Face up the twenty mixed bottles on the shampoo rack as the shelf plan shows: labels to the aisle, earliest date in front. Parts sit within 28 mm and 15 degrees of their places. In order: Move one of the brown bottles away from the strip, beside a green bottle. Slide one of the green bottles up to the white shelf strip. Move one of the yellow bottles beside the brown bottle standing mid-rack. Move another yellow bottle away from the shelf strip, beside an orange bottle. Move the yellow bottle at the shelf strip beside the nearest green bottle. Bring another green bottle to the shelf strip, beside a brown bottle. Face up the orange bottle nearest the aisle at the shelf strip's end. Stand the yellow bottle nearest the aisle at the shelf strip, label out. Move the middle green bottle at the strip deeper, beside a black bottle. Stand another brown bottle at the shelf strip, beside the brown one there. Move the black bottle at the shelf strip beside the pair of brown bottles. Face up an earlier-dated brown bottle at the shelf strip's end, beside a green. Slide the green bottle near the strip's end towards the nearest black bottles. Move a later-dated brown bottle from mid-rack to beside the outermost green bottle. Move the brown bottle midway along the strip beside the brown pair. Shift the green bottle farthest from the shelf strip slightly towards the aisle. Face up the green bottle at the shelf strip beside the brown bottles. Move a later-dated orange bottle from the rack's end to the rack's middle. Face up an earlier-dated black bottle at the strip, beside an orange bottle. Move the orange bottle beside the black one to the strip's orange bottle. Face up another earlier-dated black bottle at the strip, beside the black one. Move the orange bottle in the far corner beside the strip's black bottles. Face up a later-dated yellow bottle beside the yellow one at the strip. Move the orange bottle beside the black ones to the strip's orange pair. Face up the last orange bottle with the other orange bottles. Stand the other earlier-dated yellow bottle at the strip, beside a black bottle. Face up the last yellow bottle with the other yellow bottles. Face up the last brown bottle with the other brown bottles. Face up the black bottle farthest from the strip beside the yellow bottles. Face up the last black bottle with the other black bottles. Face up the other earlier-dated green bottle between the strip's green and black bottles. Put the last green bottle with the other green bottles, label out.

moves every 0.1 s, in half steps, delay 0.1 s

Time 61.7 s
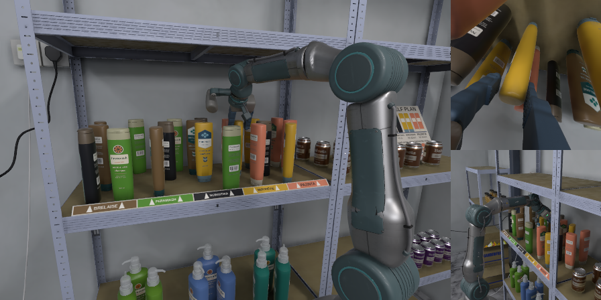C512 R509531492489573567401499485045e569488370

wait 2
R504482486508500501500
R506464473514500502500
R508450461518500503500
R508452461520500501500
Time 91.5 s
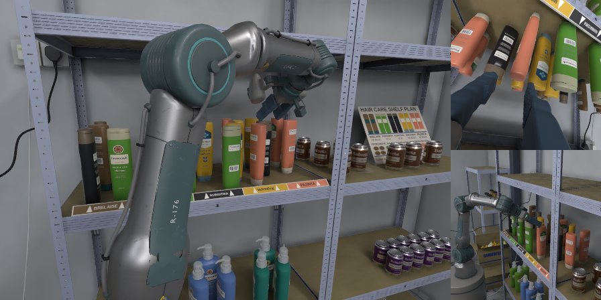C512 R530516451461558572412501452052e486489340

hold
hold
hold
hold
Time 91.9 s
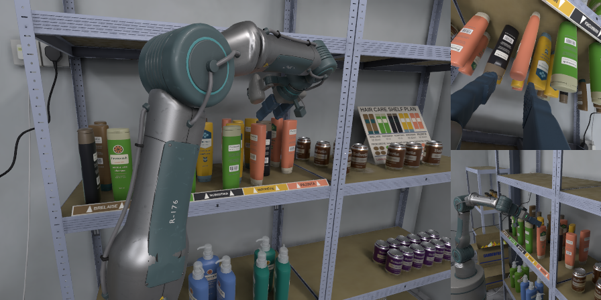C512 R530516451462557572412501453052e486489340

hold
hold
R497496498
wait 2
R498496496
hold
R497500498498500499500
R492516509492500498500
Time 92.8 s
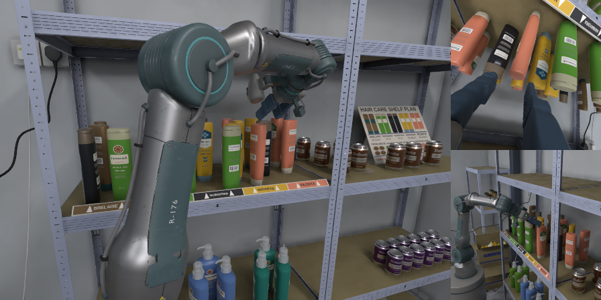C512 R530516451462558572412501453052e486489340

R485532522485500494500
R481542531482500490500
R479542530485500490500
R483538523486500492500
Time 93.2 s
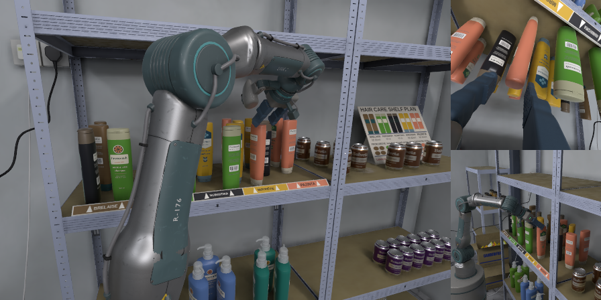C512 R527525457465567565412500453052e487490344

R489528517488500493500
R494520515491502495500
R498514512495502497500
R501506507
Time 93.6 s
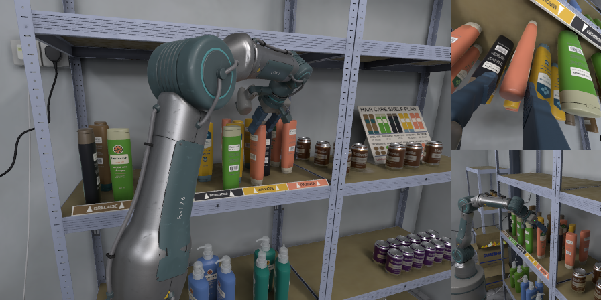C512 R525530461468573560412500453052e488491348

R500500500
hold
R497498496501500498460
R499498497501500498460
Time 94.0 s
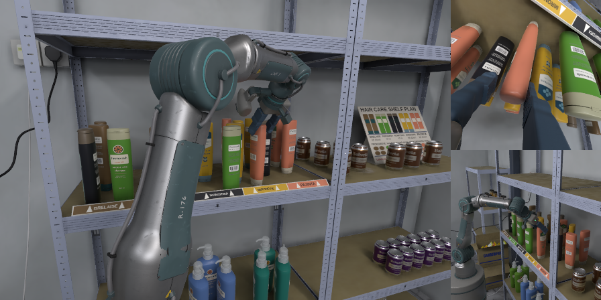C512 R526530461468573560412500453052e488491348

R497496496500498500460
hold
R499498497500500500461
hold
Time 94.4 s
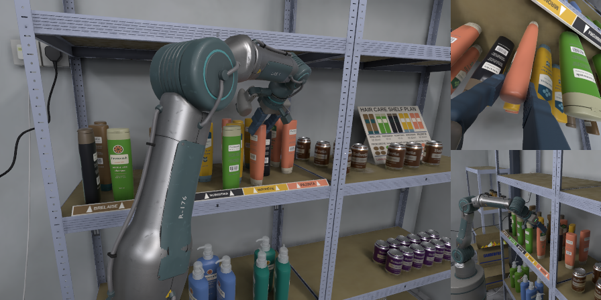C512 R525530461468573560412500453038e488491348

R499494497
R499482497
R497470496
R497474496
R497486496
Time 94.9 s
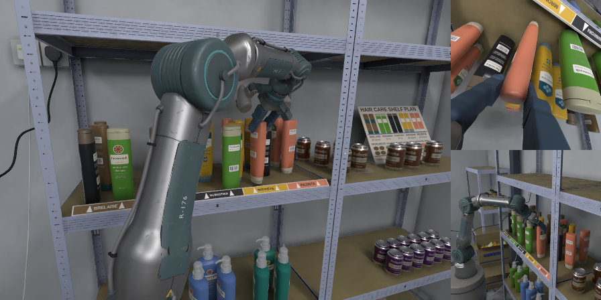C512 R525527461468574560412500453038e488491349

hold
hold
hold
R515494497500508500500
R531494496499518502500
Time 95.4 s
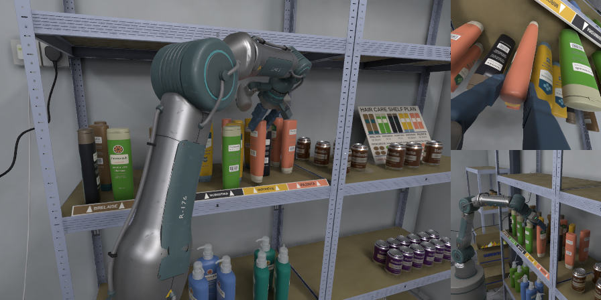C512 R526527462468573560412500453038e489491349

R540494500499526502500
R542494503500532500500
R542494507501536498500
R541494510501538498500
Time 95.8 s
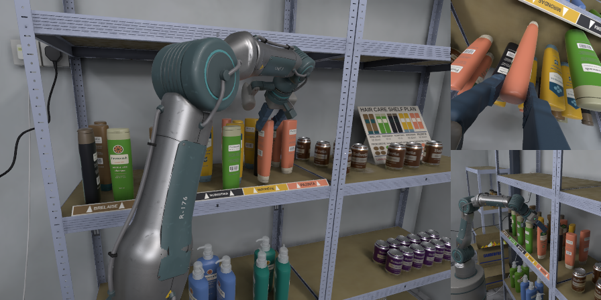C512 R535527463480574565404498472038e488491348

R538494511500538498500
R538496512502538500500
R541496512502540500500
R542496513500540500500
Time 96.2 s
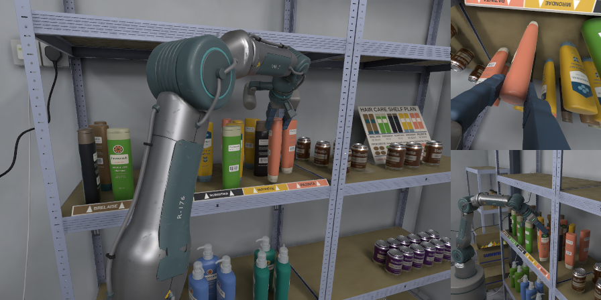C512 R543527466498573568400498500038e487491347

R541494514500538498500
R542494513502538498500
R541494510502538500500
R541494508500538500500
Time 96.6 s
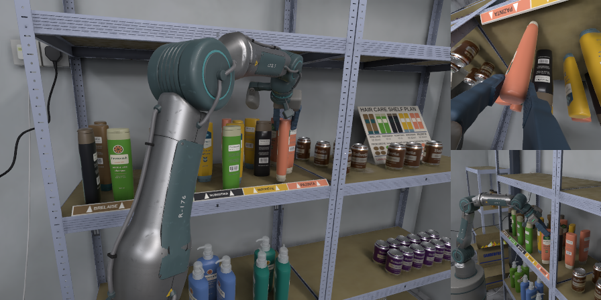C512 R553527469518573566404499528038e487492350

R541496509499538498500
R541494509501538497500
R539494507502538499500
R540494504502538499500
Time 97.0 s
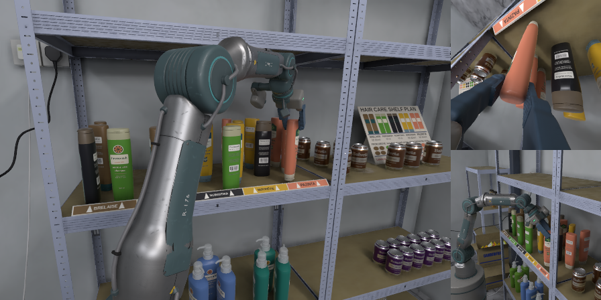C512 R562526471535574558415499553038e489494356

R538496505502538499500
R537494504502538499500
R535494503501538499500
R534496501501538499500
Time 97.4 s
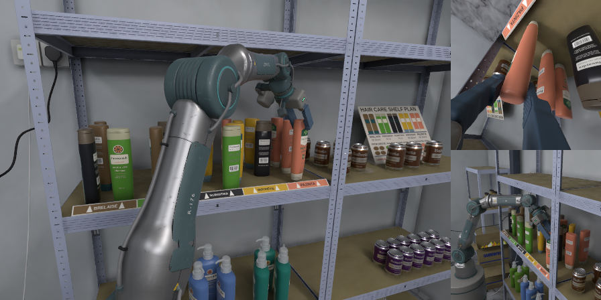C512 R570526473550573546433498574038e492497363

R534496502500538500500
R534496499500538500500
R533496496501534498500
R528496494501530498500
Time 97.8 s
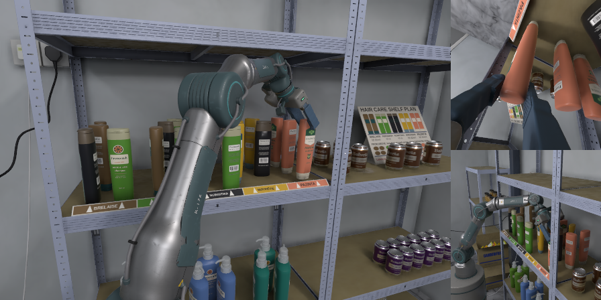C512 R578526474560574531456498590038e496503374

R521498491501522498500
R515504493499516497500
R506506494
R499508496500502500500
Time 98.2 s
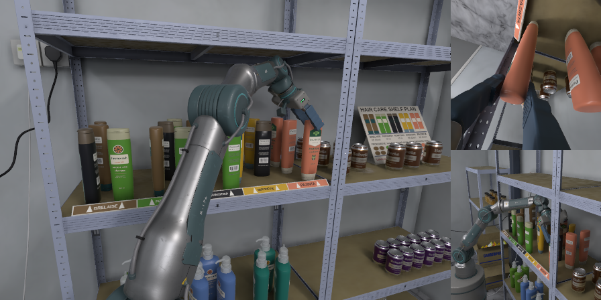C512 R583527473565573521470499595038e498507379

R497508495
R497506495
R497502497
hold
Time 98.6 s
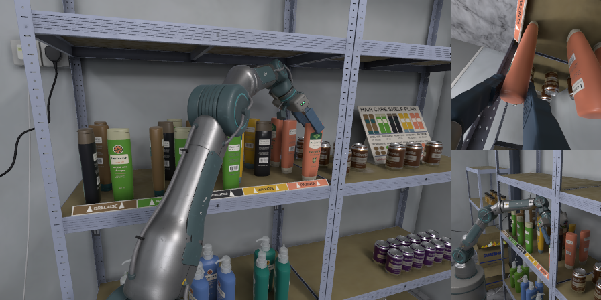C512 R582530473565573522470498595038e497506378

hold
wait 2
R498498499500500500514
R498498501500500500507
hold
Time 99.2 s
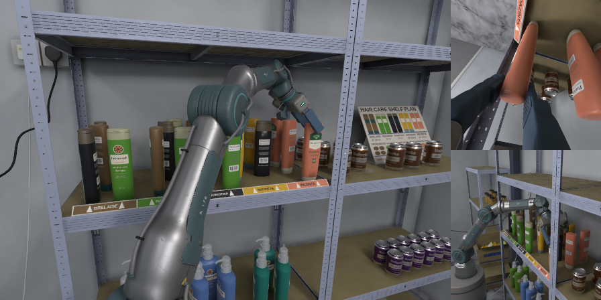C512 R582530473565573521470498595038e498507378

hold
hold
hold
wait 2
R486480492502500494500
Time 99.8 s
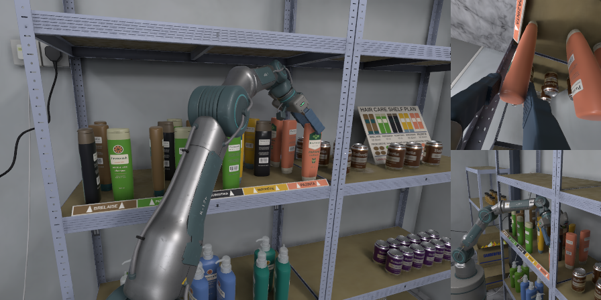C512 R582530474565573521470498595045e498507378

R472464488504500487500
R461450484504500480500
R461450484504500480500
R460452488503502482500
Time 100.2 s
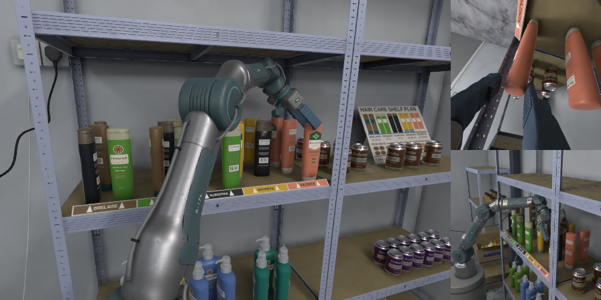C512 R577523472572566523470500595045e491501372

R456458488505502485507
R440470492504504489500
R423482493502506494500
R407492497501508498500
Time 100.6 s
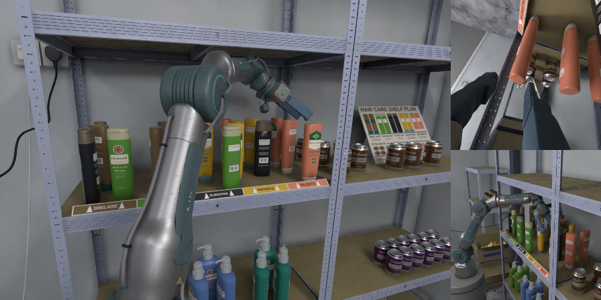C512 R566516470578558523472500596052e484497367

R399498498500508500500
R393498498500508500500
R391496497500508500500
R392496497500510500500
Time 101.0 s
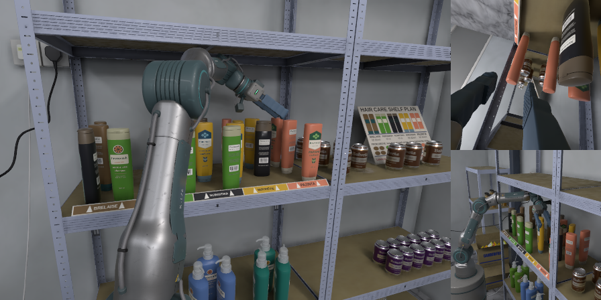C512 R544516470580557519477500597052e476496367

R392498497500510502500
R392500499498510502500
R392500499498510500500
R397500498500510500500
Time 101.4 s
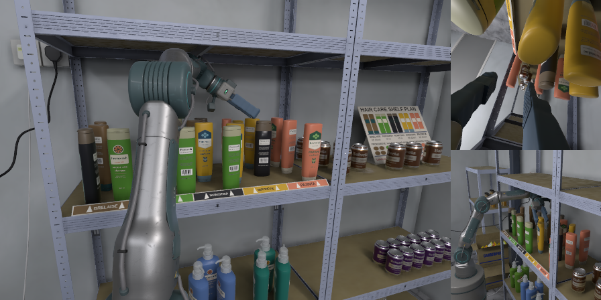C512 R522516471581557513484500599052e469497370

R403498496500508502500
R422498495500506502500
R442498497500506500500
R468498498
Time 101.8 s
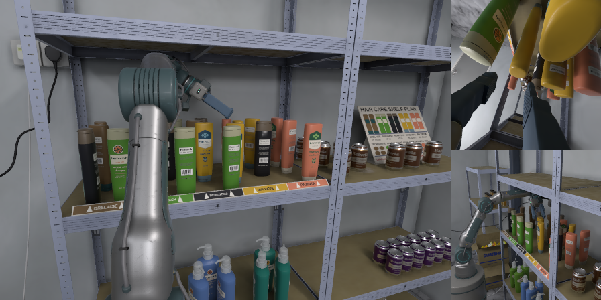C512 R503516471582557509489499599052e463500374

hold
hold
hold
hold
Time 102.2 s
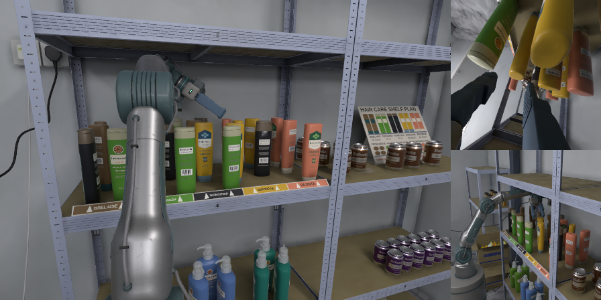C512 R501516471582557508491500600052e462500375

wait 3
R500500498
hold
R500498496
hold
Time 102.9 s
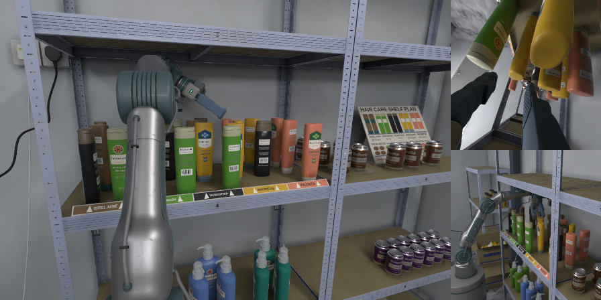C512 R501516471582557508491500600052e462500375

hold
R514516497499498508500
R528536499496498516500
R540544498498500520500
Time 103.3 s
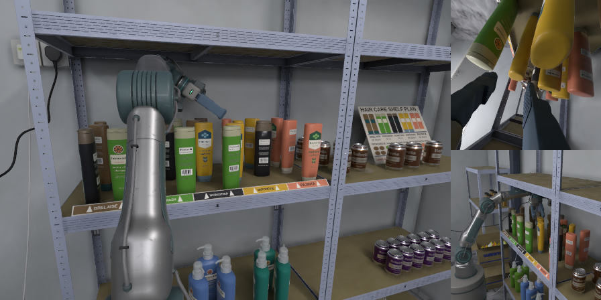C512 R503518471580560508490500599052e464500374

R538544501498500520500
R530536500498500518500
R525530497498500514500
R517522494501500510500
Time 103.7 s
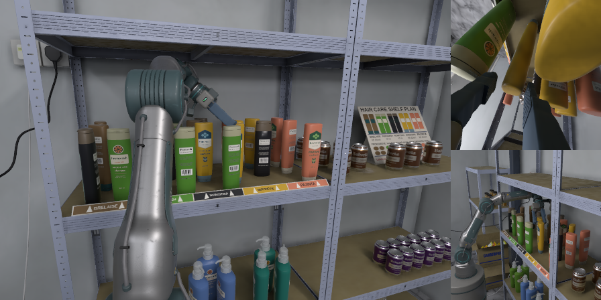C512 R510527471571570507490501599052e468500374

R513514490501500508500
hold
R501500494
hold
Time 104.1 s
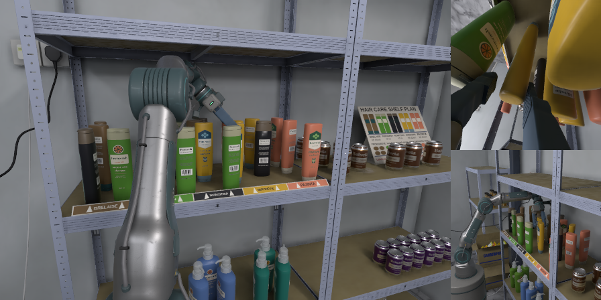C512 R513530470568573507490500599052e469499373

R498498498500500500460
R500498498500500500460
R500498496500500500460
R498496496500500500460
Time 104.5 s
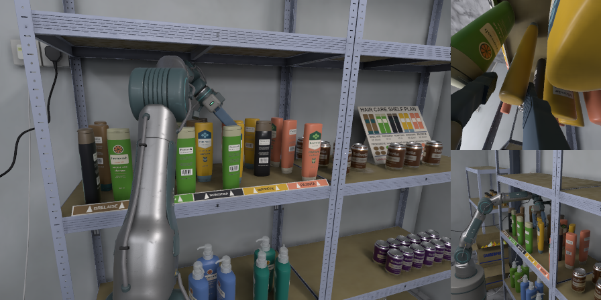C512 R513531470568573507490500599041e469499373

R498496496500500500490
R498496498500500500490
R498488498500500500490
R498474496
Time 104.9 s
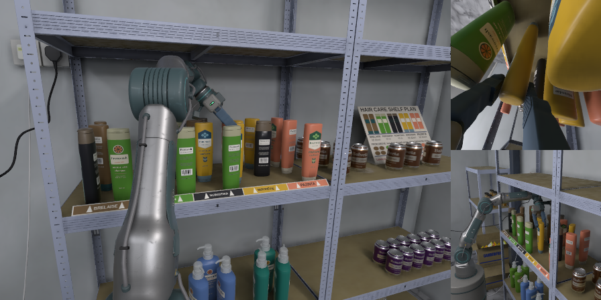C512 R513530471567573507490500599039e469499373

R498470496
hold
R498492498
hold
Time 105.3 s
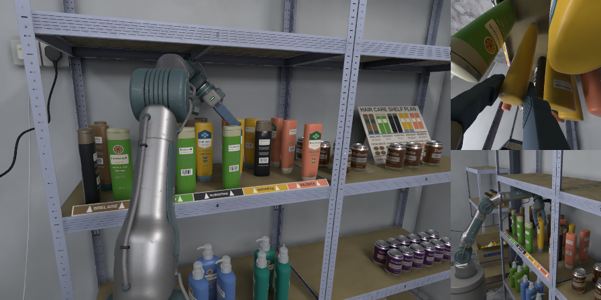C512 R513527471567574507490500599039e469499374

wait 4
R496494496
hold
hold
hold
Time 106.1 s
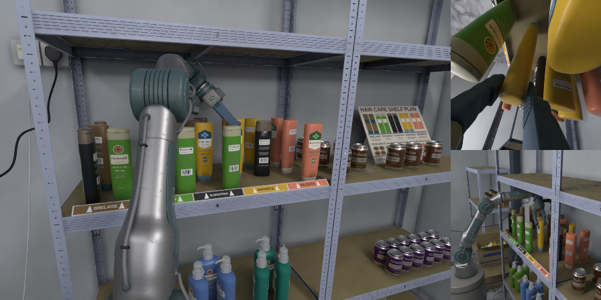C512 R513527470567573507490500599039e469499373

R520496504498498498500
R541496511498494498500
R564498508498492500500
R576496495500488500500
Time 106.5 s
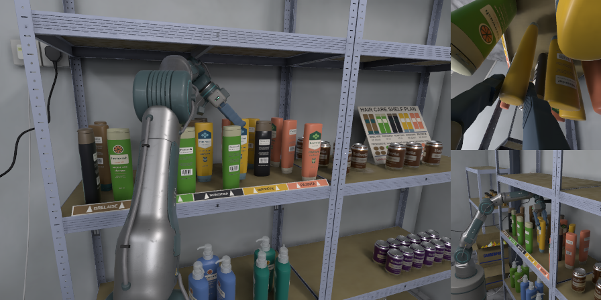C512 R520527472568573508487501599039e472500375

R581494475500486500500
R579492458500486500500
R569494454500486500500
R558496456500488500500
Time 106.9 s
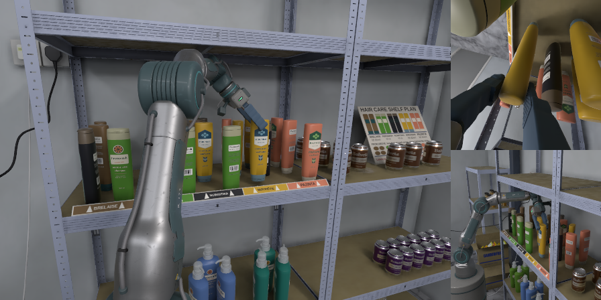C512 R537527466566573515476501597039e477495364

R538500467500492500500
R521506477498496499500
R508508488
R502508494
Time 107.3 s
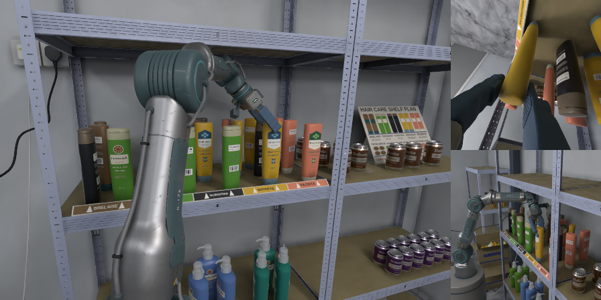C512 R543529461566573518472502596039e478493359

R499506496
R497506495
hold
R497498497
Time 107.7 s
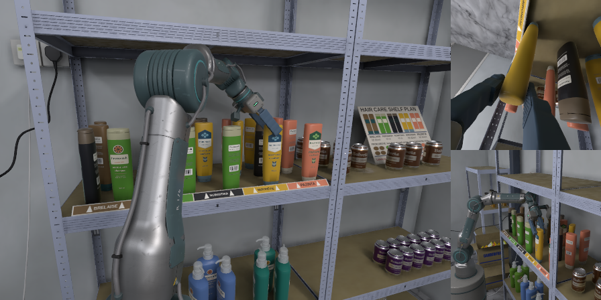C512 R544531461566573518473502596039e478493358

hold
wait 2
R498498499502498501514
R497498501502498501507
hold
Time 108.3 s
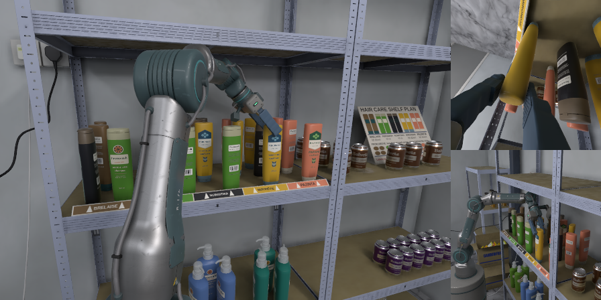C512 R543531462566573518472501596050e478493358

hold
hold
hold
hold
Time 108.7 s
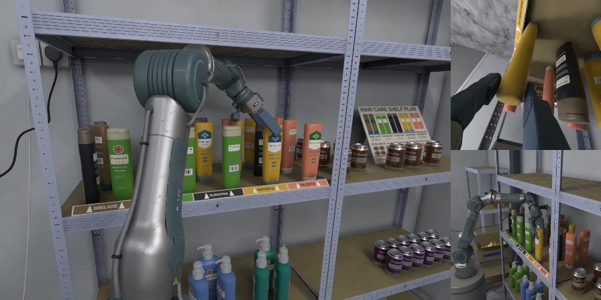C512 R543531462565573518472501596046e478493359

hold
R487480494502500492500
R474464490504500487500
R464454487505500483500
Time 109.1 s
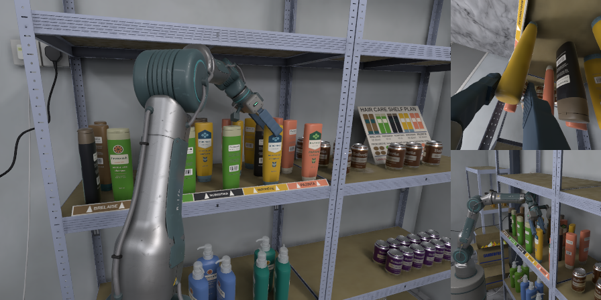C512 R542529462568571519472501596046e477492356

R464452488505500483500
R462452488505500483500
R459456485505500485500
R451466482504500489500
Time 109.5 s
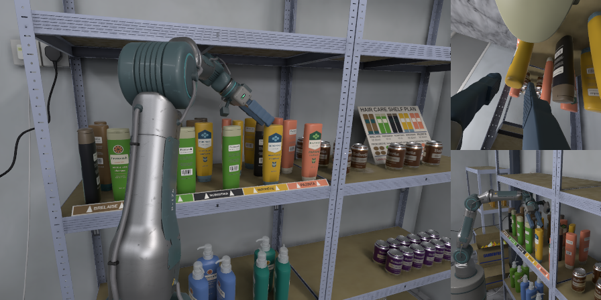C512 R534519459576561522472501596046e473490351

R442480479502500492507
R426490476501498496500
R411494471
R403496468500498500500
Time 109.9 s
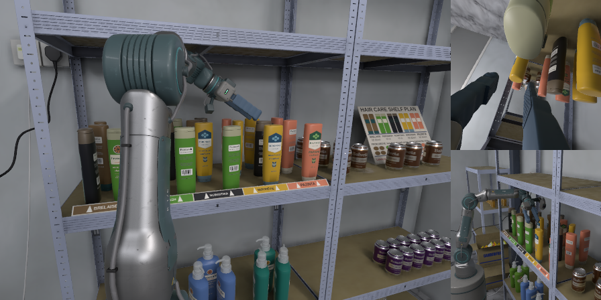C512 R521516455579557524471501596053e469489345

R401500467499496502500
R401498467
R402498466499498502500
R403498468499498502500
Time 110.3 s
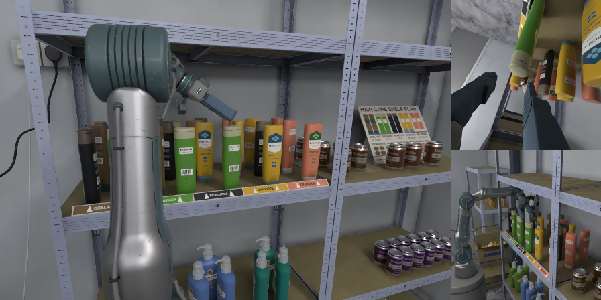C512 R500516449578557525469500595053e467488340

R403500468499496502500
R403500468
R403498469500498500500
R407498470499498502500
